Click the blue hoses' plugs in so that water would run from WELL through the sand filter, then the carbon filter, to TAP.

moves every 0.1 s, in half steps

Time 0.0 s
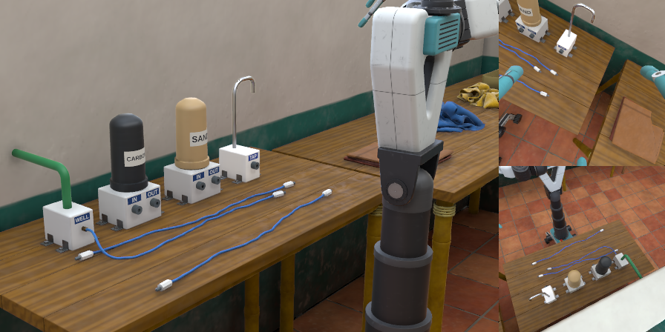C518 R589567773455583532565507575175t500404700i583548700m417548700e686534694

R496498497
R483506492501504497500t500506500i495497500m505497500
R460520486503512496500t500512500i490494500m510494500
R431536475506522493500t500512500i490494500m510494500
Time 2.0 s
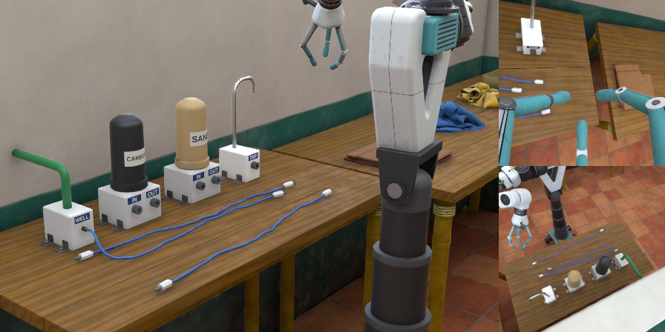C518 R549592760501583555596484522039t500477700i523514700m476514700e629557745

R473512489503514496500t500504500i495497500m505497500
R474512488504514494500t500503499i498499499m502498499
R472514487504516494500t500501500i499499500m502499500
R452524483505524491500e424428512
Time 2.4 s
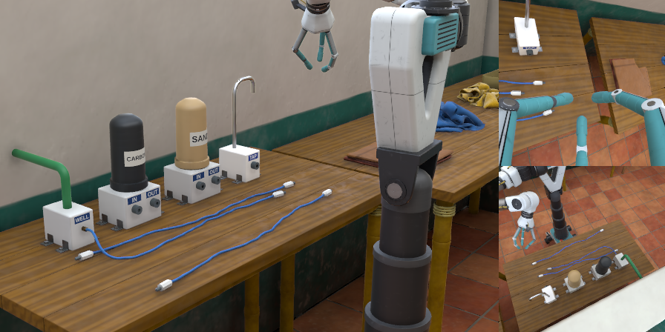C518 R545594759509582556597480513031t500479700i519511700m481511700e621550748

R430538478506534488500e376418510
R415546474509542487500e340422503
R405552472510546484500e321438491
R401556469510548484500e314446475
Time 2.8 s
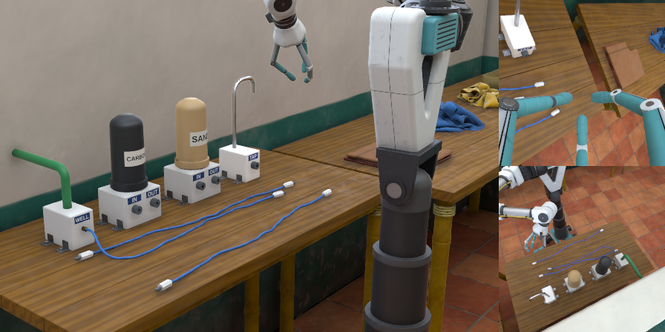C518 R532602755528579555596473490030t500478700i519511700m482511700e597538749

R396558467510548484500e310454459
R393560466511546486500e309464442
R392560467509544487500e313476427
R397558469508538489500e334486421
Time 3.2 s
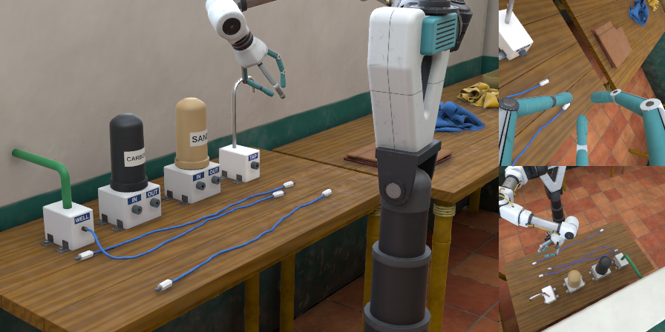C518 R518611750547573550588466467030t500478700i519511700m482511700e565531740

R408550473507532492500e361508426
R425540478e397522442
R442532481504510498500
R465522486
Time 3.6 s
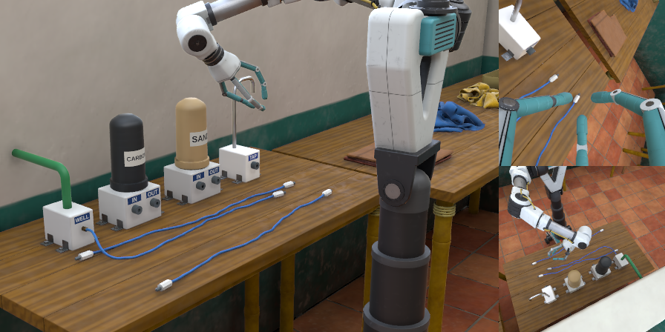C518 R504619746557569545581463454030t500478700i519511700m482511700e545533729

hold
hold
hold
hold
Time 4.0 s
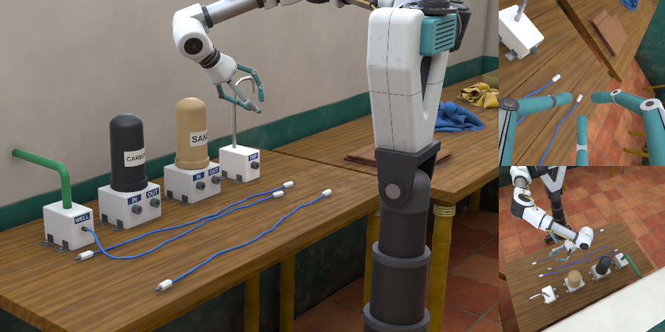C518 R503620746557569545581464454030t500478700i519511700m482511700e542534728

hold
hold
R502494495
hold
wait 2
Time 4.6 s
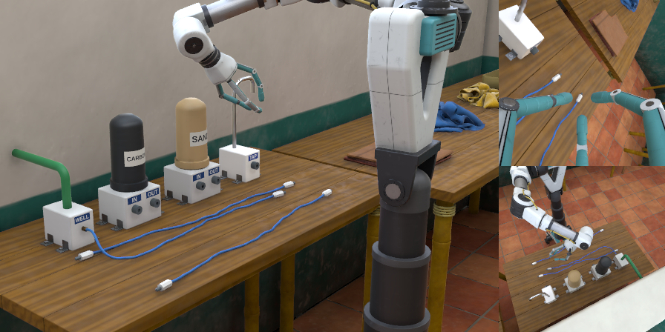C518 R503620746557569545581464454030t500478700i519511700m482511700e543534728

hold
R500498496
R500506496e501514502
R500516496e502528504
R501530497e505544506
R501542497e503558507
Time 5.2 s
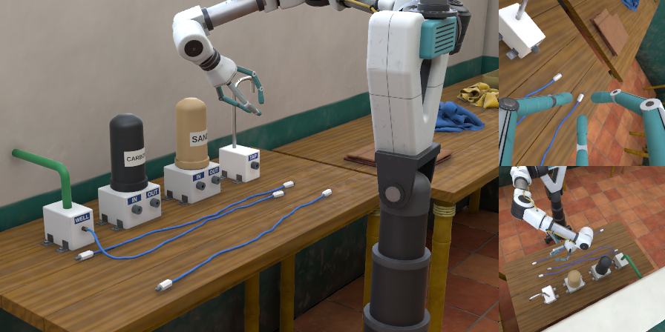C518 R503622745557569545581464454030t500478700i519511700m482511700e543537728

R501554497e503566507
R501558497e501568506
R501554497e500562504
R500546496e502556504
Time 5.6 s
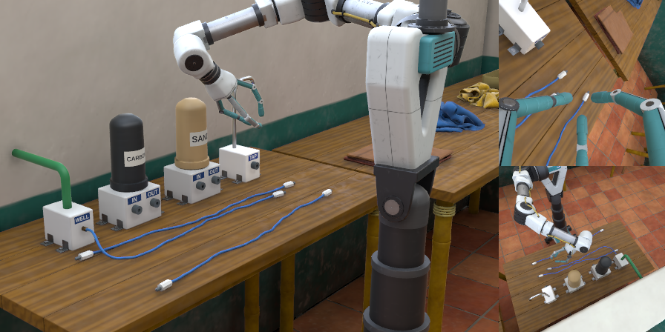C518 R503630746557569545581464454030t500478700i519511700m482511700e543547729

R500548496e502558504
R500552496e503564505
R501556497500500500500e501566506
R501550497e501560506
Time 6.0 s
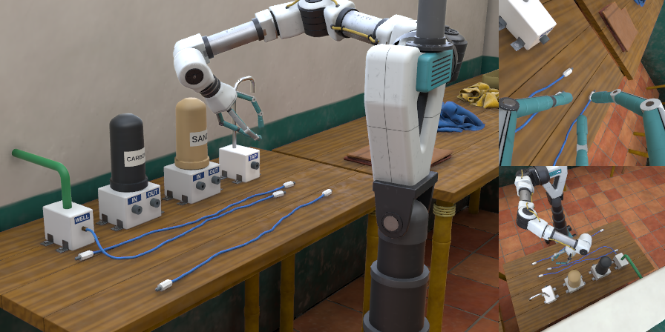C518 R503639745557569545581464454030t500478700i519511700m482511700e543557730

R501544497e502552504
R500546496e498558505
R501552497e501560506
R501556497e500566509
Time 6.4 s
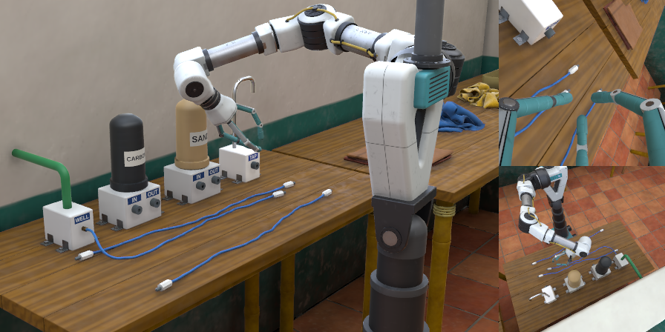C518 R503648745557569545581464454030t500478700i519511700m482511700e543566731

R501554497e500562509
R501552497e501562511
R501550497e498564510
R501550497e498560510
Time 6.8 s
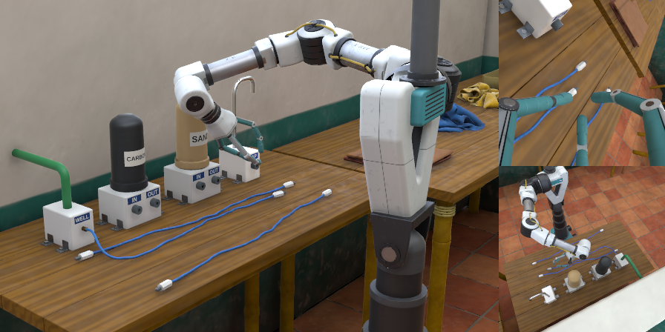C518 R503658745557569545581464454030t500478700i519511700m482511700e543576732

R501548497e499560512
R500552496e500566513
R500554496e498568514
R501552497e498566514
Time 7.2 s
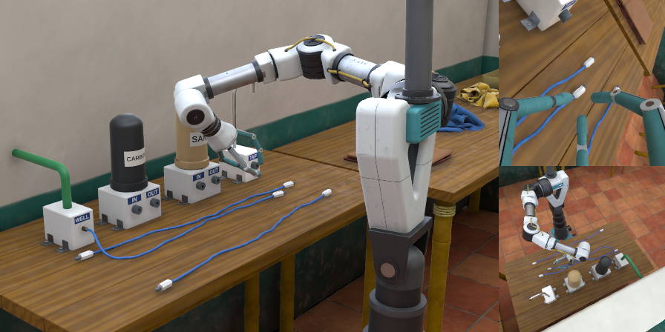C518 R503665745557569545581464454030t500478700i519511700m482511700e543585734

R501544497e498554514
R501532497e500544513
R501518497
R501506497
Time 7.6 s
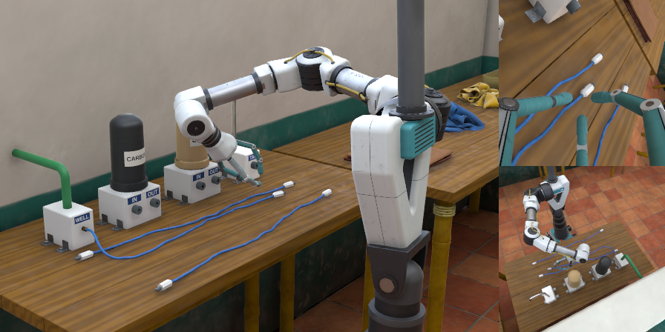C518 R503672745557569545581464454030t500478700i519511700m482511700e543593737

hold
hold
hold
hold
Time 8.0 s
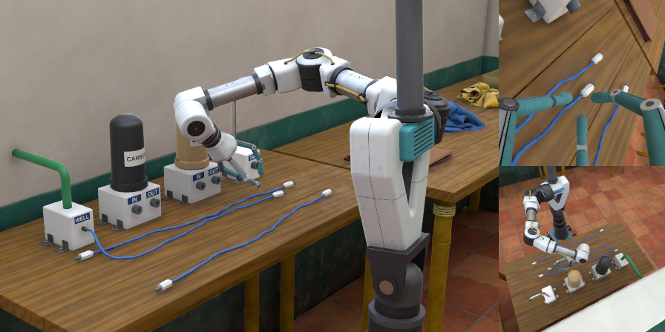C518 R503673745557569545581464454030t500478700i519511700m482511700e543593737

R520510506500496500500e512488506
R541522516500494500500e525472510
R560534525500492500500e540470519
R568542527501492502500e544484523
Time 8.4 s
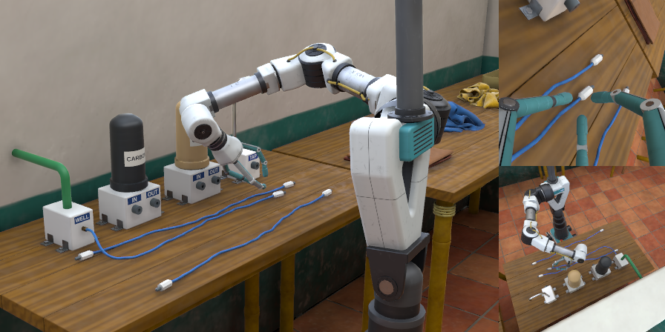C518 R507676748555569546582464456030t500478700i519511700m482511700e546590738

R564548527500494500500
R556550524500496500500
R539546517
R526540512
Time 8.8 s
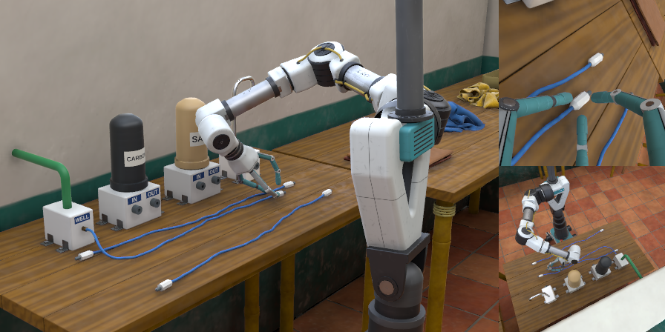C518 R516684752554569548583464458030t500478700i519511700m482511700e552590742

R513526505
hold
hold
Rm499499500
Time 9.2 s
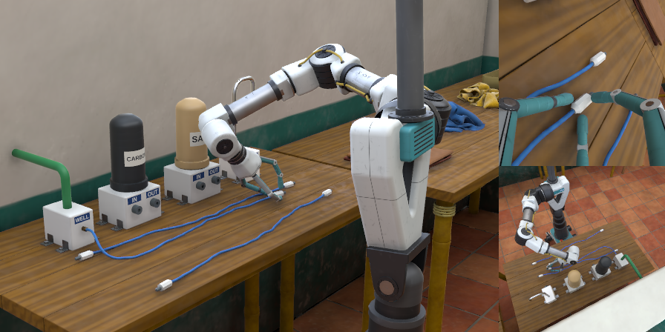C518 R518686753553569548584465458028t500480699i519511700m483511700e553592742

hold
Rm498499500
R504508498t500503501i495497500m504496500
R504510498
R504512498t500504501i495497500
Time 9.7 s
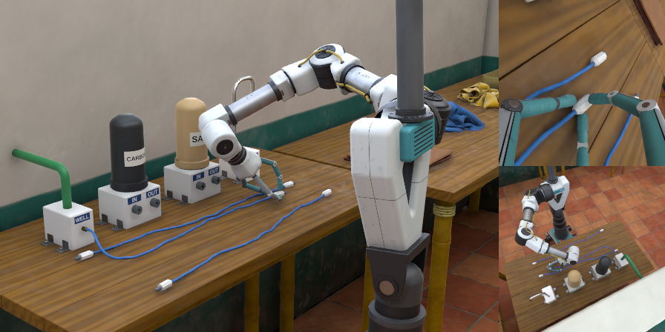C518 R518687753553569548584465458019t500485699i514508700m486510700e553592742

R504512498t500501500i497499499m502498499
R505508497t500503499i493496497m507494497
R505500497t500507497i488493495m512490495
R505484497i487493495m512489495
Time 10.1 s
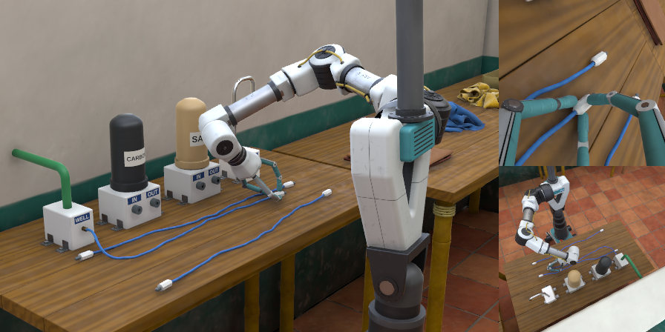C518 R518687753554569548584464458016t500486698i513507699m488509699e553592742

R504464498m511490495
R501446497i489495496
R500436496t500505499i498500500m508494497
R500444496
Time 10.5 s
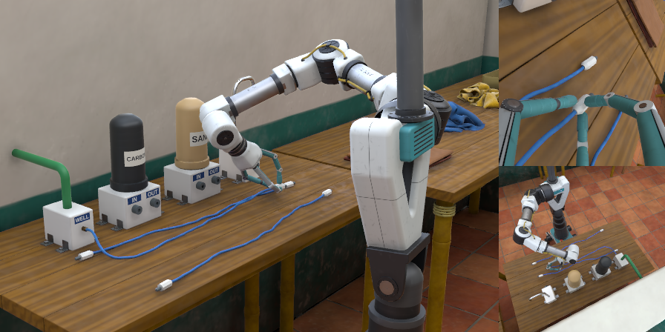C518 R518679753554570548584464458015t500485699i510505698m487509699e555589743

R501464497m507493497
R501480497i497499499
hold
hold
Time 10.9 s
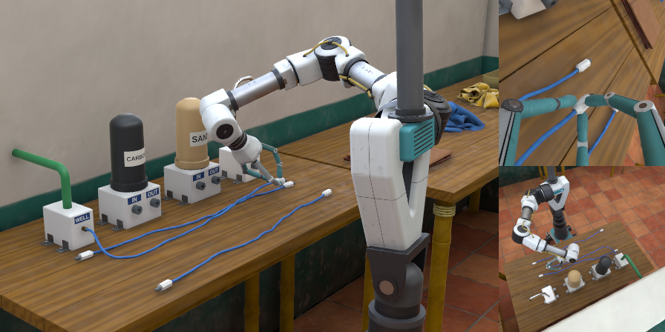C518 R518676753554569548583464458015t500485699i511506698m487508699e556586743

hold
R490496483500486500500t500508497i495498498m509491496
R479492470503470501500t500513495i488495495m515487493
R471490458503458501500i488494495m516486492
R471490456504454500500
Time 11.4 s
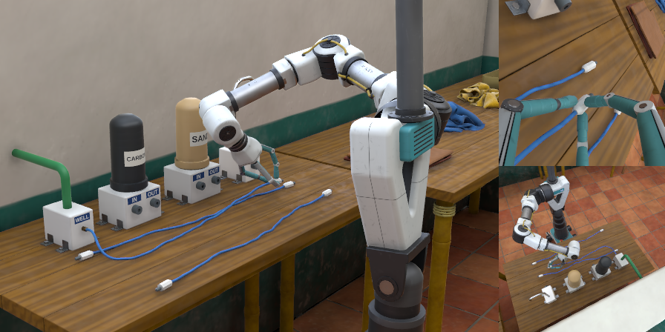C518 R515676751547569555588465469013t500486698i509505698m487508699e554585742

R472492460504454500500t500512496m517485492
R474494464503454501500
R477496465503452501500
R477496466502452499500
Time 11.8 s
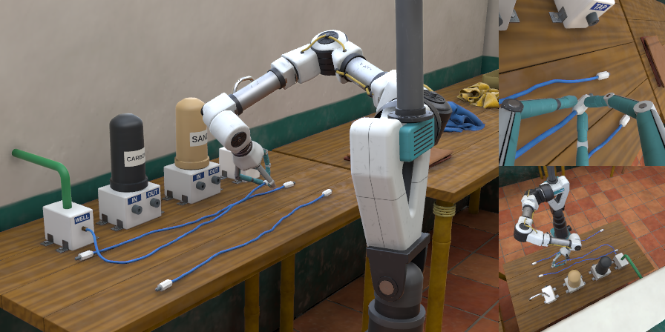C518 R510675746531568566593465492013t500486698i509505698m487508699e552582740

R479498466503452501500e498478492
R480498467503452501500
R481498469503452501500
R482498471504452500500m516484492
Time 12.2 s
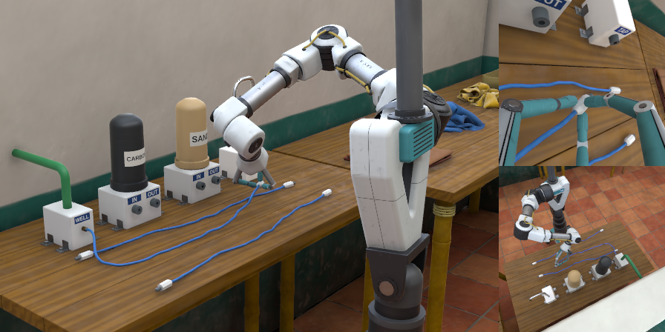C518 R505675741511567573592465517013t500486698i509505698m487508699e552578738

R483498473504454500500i490495497
R483500473504452498500
R483500473502452499500
R483500473503452501500
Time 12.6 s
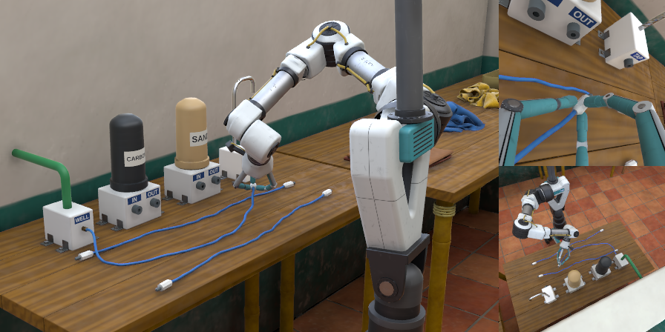C518 R500675737492565575584464540013t500486698i509505698m487508699e553576738

R482500475503452501500t499513495i492496496m517484491
R478500477503452501500
R476500478503452501500e527484505
R475500481503452501500e532484507
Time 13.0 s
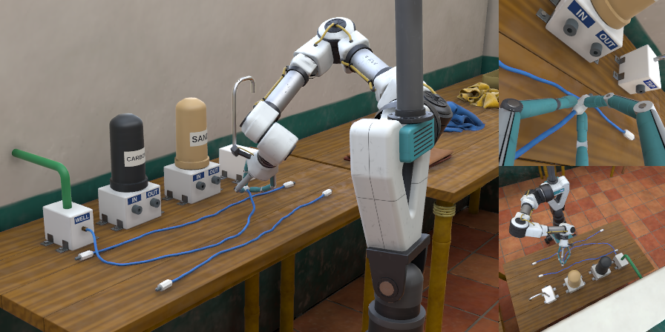C518 R496675734471564571571464561013t500486698i509505698m487508699e557574739

R474502483504452500500t499513496i493496498e536488512
R471502485503452501500e553504524
R467504491502452499500e569522534
R463502497503452501500t499514495m518483490e583536540
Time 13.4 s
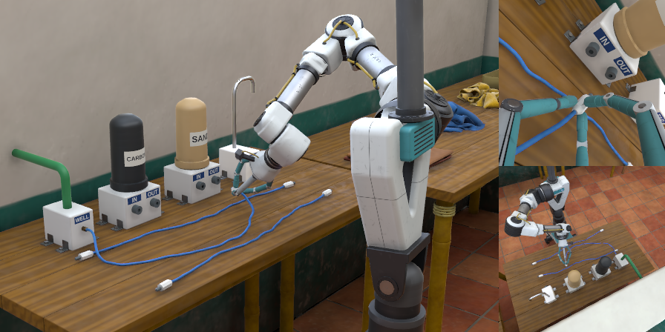C518 R490676731455563564555463575013t500486698i509505698m487508699e564573742

R461502505504452500500e593542542
R459502511504454500500e593546538
R457502516503462501500e582550532
R459502515503472501500t499514495i494497498e560548525
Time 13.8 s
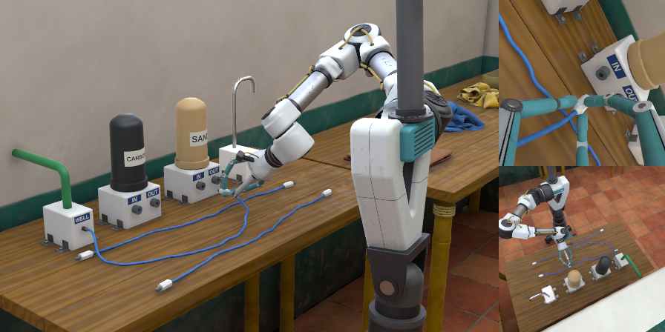C518 R482677732439562550532461587013t500486698i509505698m487508698e577580748

R469500510e536536516
Re519522508
hold
hold
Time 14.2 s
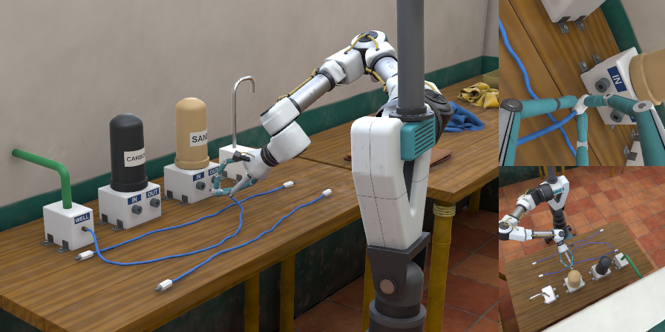C518 R478677733436562546526461588013t500486698i509505698m488508698e581584750

hold
Rt499515495i494498498m518482490
R496496502501500502500
R488492508502498504500
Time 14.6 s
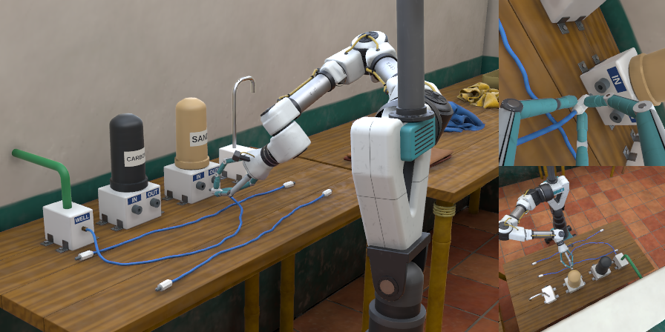C518 R477677734435561546526461588013t500486698i509505698m487508698e581584750

R482492513
R480492514
R482494513e507518506
R483496510503500501500e510524506
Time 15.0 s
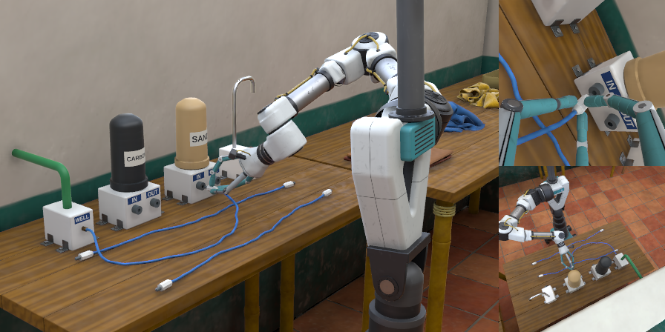C518 R474676736435560546526461588013t500486698i509505698m487508698e581584750

R485498511e508524507
R485498511
R485498509
R485498509
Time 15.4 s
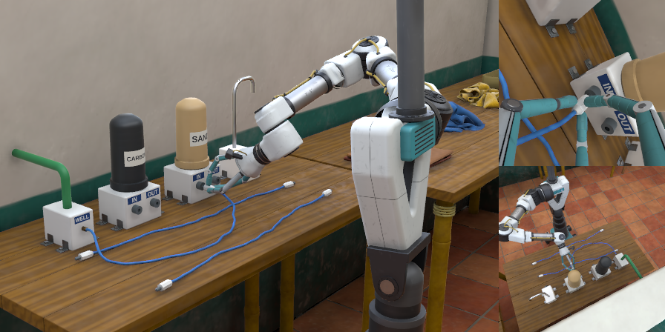C518 R472676738434560546526460588013t500486698i509505698m487507698e581587750

R486496509t499516494i494497498m519481489
Rt499518493i491495497m522480488
Rt499520492i489494495m524479486
Rt499522492i488493496m525479486
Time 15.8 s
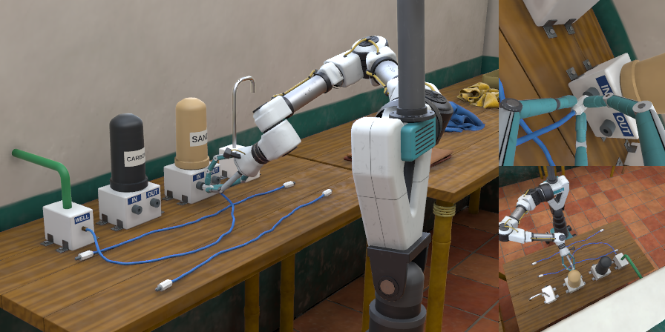C518 R471676739435560546526460588012t500486698i508504697m487506698e581587750

Rt499520492m524480487
Rt499520493
R495498504t499520493i489494496
R494500505t499520493
R491500509t499520493i490494496
R490500511t499520493
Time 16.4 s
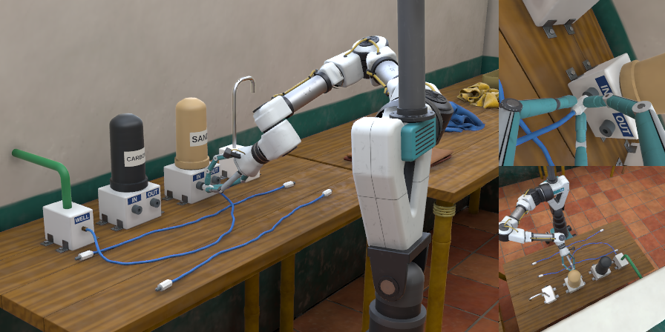C518 R471676739434560546526460588012t500486698i508504698m487506698e581587750

R488500512500500500500t499520492
Rt498520492
Rt498520492i492494497
Rt498521492
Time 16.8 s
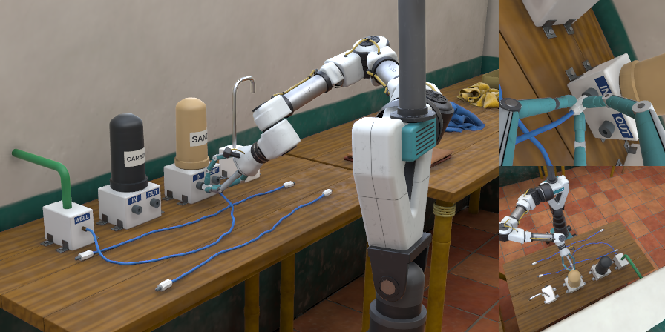C518 R471676739434560546525460588013t500484697i508503697m486504698e581587750

Rt498521493
Rt498521493
Rt498521493
R490500511t498528489i488492495m532479482
R487500515t498529489i487491495m534478481
R488500517t498528489
R487502515t500525490i474487486m532485485
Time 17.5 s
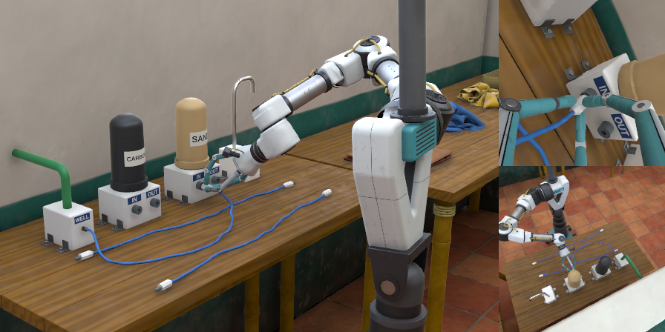C518 R470676740434560546525460588012t500485697i508502697m487505698e581587750

Rt500525491i473487486
Rm531484485
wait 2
R496500506
R499500503
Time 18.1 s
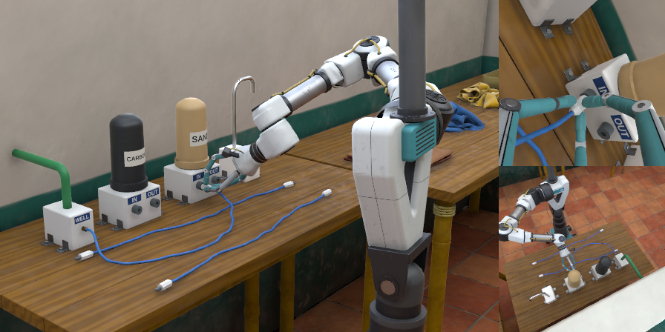C518 R470676740434560546525460588012t500485697i508502697m487505698e581587750

R500498500
R503498496
Rm531482485
hold
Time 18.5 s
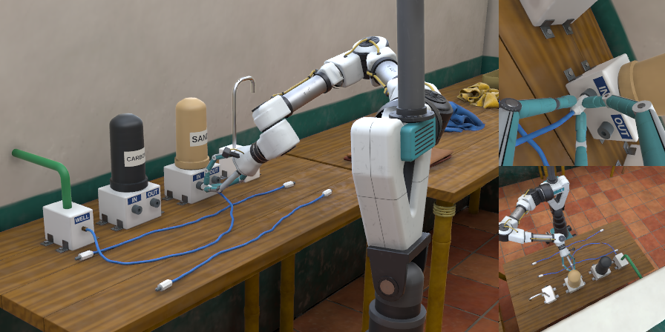C518 R470676740434560546525460588011t500485697i507503696m487506698e582587751

hold
Rt500519494i481490491m524485489
Rt500506498i493496497m508495497
Rt500499500i501500500m499500500
Ri501501500m499500500
hold
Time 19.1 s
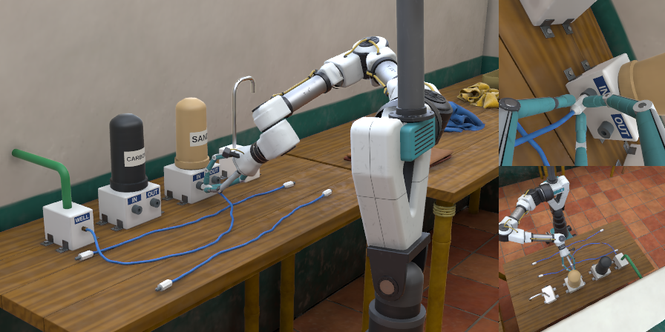C518 R470676740434560546526460588015t500483698i509503697m485507698e582587751

R499498498
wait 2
R506474493500506500500t500499499i501501500m499501499
R514452487500514500500i502501500e497476495
R521432483498526501500m499501500e486462489
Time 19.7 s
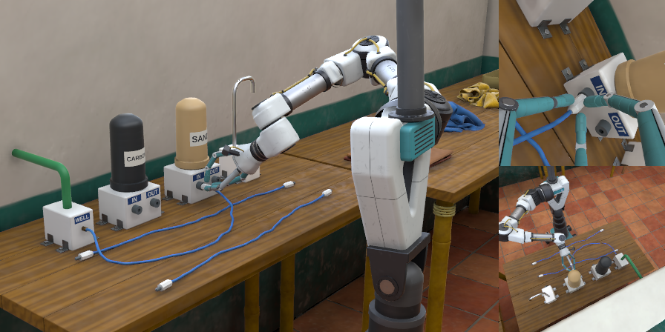C518 R471673740436560548528460587018t500482697i510504697m484508698e581586750

R527430483497536499500t500499501i504503501m499501501
R534440493497544499500t500499502i506504502m498502502
R541452503497546499500t500498502i506505502
R545466512496548500500i504503501
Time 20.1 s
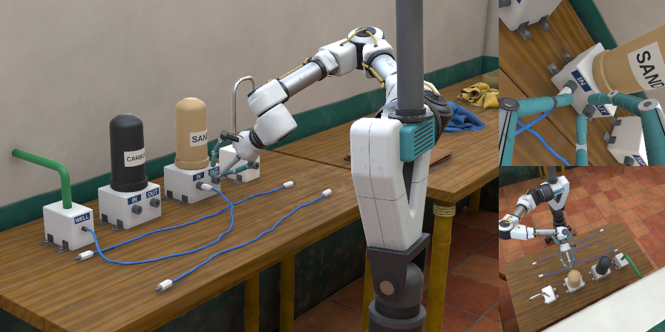C518 R477664740447561559546462580025t500480699i516509699m482510699e576580748

R546476518496548500500i503502501m499501500
R543484522497550499500t500499500
R543490522497550499500
R542492522497548499500
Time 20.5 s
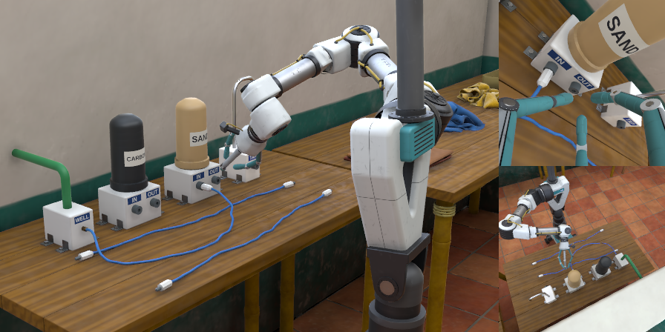C518 R485661744465563570566464566029t500479699i518510699m481510700e572579746

R540494523497548499500
R539496526497548499500
R538496524496548500500e480502494
R538498524496548500500e483508497
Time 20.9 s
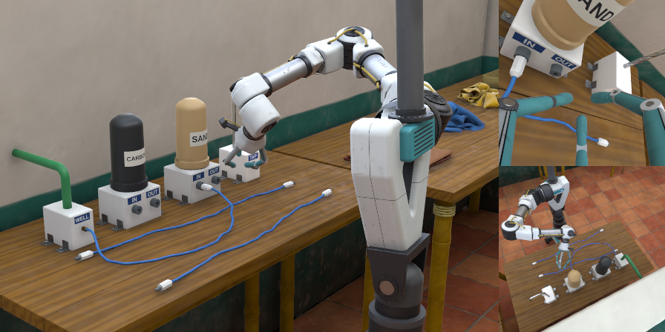C518 R493661749485564575581465547029t500479699i518510699m481510700e568580746

R539500526496548500500e486510498
R539504526497548499500e487514500
R538506529497548499500e488504497
R538506529497548499500e486494493
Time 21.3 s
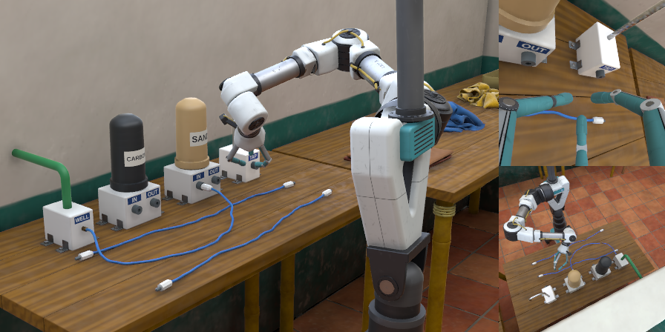C518 R500661753505566575591465524029t500479699i518510699m481510700e565581745

R538510529497548499500e487500495
R538514529496548500500e490506498
R538522529496548500500e491512500
R538528529496548500500e488506497
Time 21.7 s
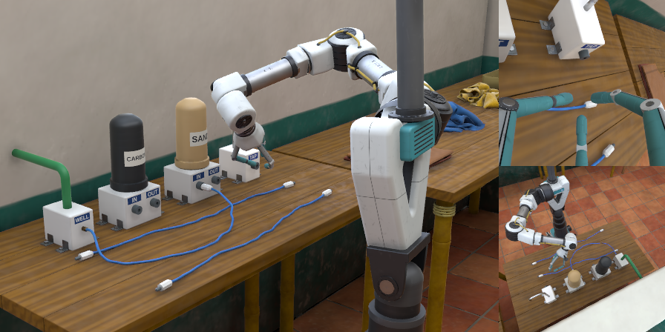C518 R508664758525568569594465500029t500479699i518510699m481510700e563581744

R536536529496548500500
R536544529497548499500
R536550529497544499500
R534550526497534499500
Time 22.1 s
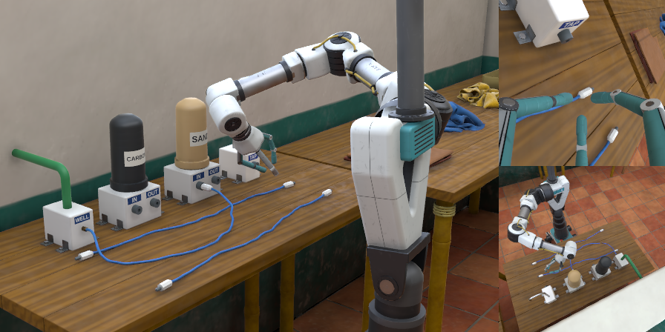C518 R515671763543569558590464476029t500479699i518510699m481510700e561584745

R529542519498524501500
R520526510
hold
hold
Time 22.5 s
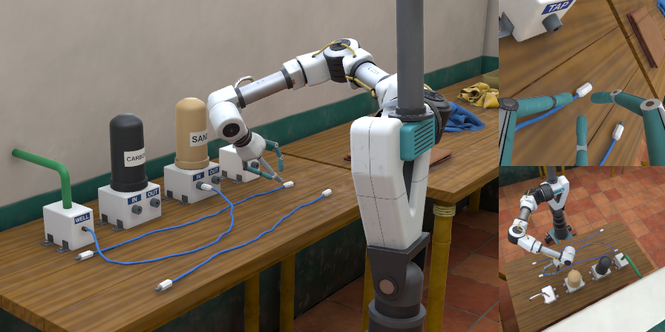C518 R519677765549570553587464467029t500479699i518510699m481510700e562588746

hold
hold
R514506516500504500500
R528516531499506498500
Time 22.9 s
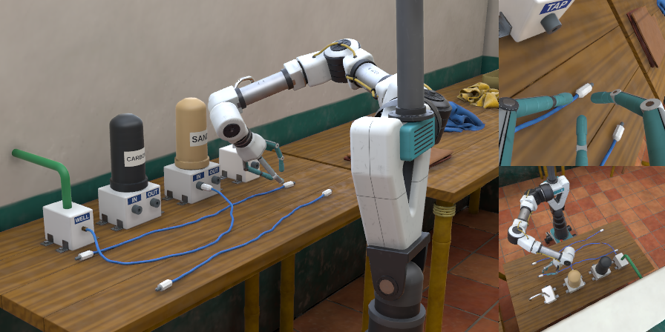C518 R520678766549570552587464466029t500479699i518510699m481510700e563589746

R538528542499508498500
R539534541
R532536531500504500500
R522534518
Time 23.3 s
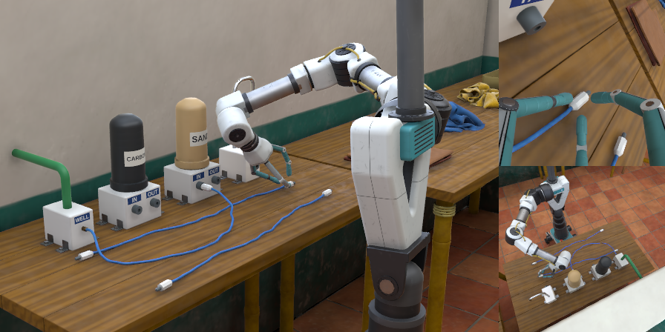C518 R525683772551570550586463463029t500479699i518510699m481510700e567592748

R513526509
R505518502t500502500i498499500m503499500
R502512499t500504500i496498500m504498500
R501510497t500504501i496498500m504497500
